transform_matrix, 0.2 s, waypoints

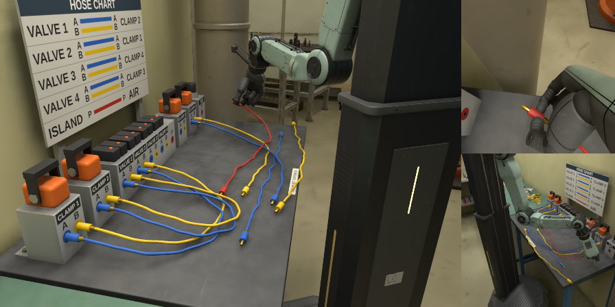R 597 138 82, -1 55 -84, 67 -62 -42, 1, tips 23 42 129, 25 69 130, 8 54 75, -14 52 67. Base. Camera -712 543 462, 89 -25 -39, -28 -96 0
matrix: 0.747 0.665 -0.012 0.597 0.561 -0.620 0.549 0.138 0.358 -0.417 -0.836 0.082; gripper: 0.001; thumb: 0.023 0.042 0.129; index: 0.025 0.069 0.130; middle: 0.008 0.054 0.075; ring: -0.014 0.052 0.067
base: 0.000 0.000 0.000

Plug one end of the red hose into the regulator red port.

matrix: 0.678 0.731 -0.074 0.607 0.642 -0.540 0.544 0.161 0.358 -0.417 -0.836 0.074; gripper: 0.000; thumb: 0.026 0.053 0.124; index: 0.027 0.058 0.124
